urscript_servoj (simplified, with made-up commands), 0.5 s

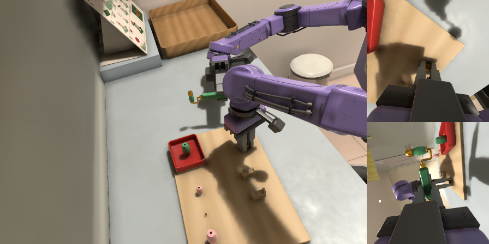R joints 72 35 107 86 -7 -54 23, 540 51 109, -8 100 -2, 0 -2 -100, 19. L joints 137 35 46 107 100 83 158, 477 160 22, 0 0 -100, -76 -65 0, 14. Torso joints 597. Base. Camera 476 623 604, 23 -67 -71, -97 -15 -18
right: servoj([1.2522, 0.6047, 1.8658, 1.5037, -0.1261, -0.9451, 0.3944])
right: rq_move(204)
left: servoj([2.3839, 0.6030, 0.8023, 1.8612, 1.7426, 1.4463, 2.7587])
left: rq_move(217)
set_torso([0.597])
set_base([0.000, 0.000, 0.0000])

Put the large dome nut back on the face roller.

right: servoj([1.2514, 0.6055, 1.8668, 1.5043, -0.1250, -0.9455, 0.3938])
right: rq_move(255)
left: servoj([2.4681, 0.5480, 0.8651, 1.7796, 1.8023, 1.6000, 2.6869])
left: rq_move(255)
set_base([0.000, 0.000, -0.0003])
